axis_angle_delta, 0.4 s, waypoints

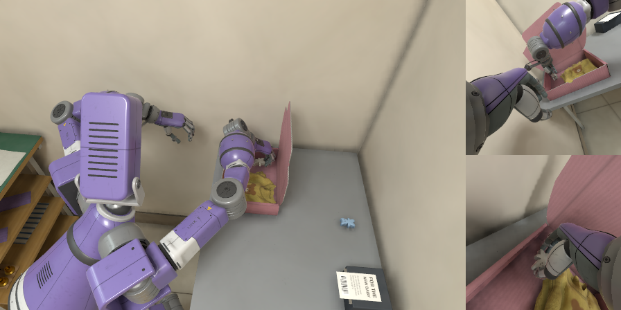R 684 63 44, 0 0 -100, 91 -42 -1, 41, tips 15 18 124, 21 74 125, 4 74 125, -13 67 121. L 442 226 163, 25 -13 -96, -85 44 -28, 29, tips 15 -25 124, 21 -69 126, 4 -69 125, -13 -70 122. Base. Camera 119 -565 1002, 38 55 -74, 83 -56 1

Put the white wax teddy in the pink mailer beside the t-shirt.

right position: 0.1 0.0 -0.5; rotation: 0.04 -0.20 -0.98 1.0; gripper: 2.6; thumb: 0.0 0.8 -0.1; index: 0.0 -0.6 -0.1; middle: 0.0 -0.3 -0.1; ring: 0.0 0.0 0.0
left position: 0.0 0.0 0.0; gripper: 3.0; thumb: 0.0 0.0 0.0; index: 0.0 0.0 0.0; middle: 0.0 0.0 0.0; ring: 0.0 0.1 0.0
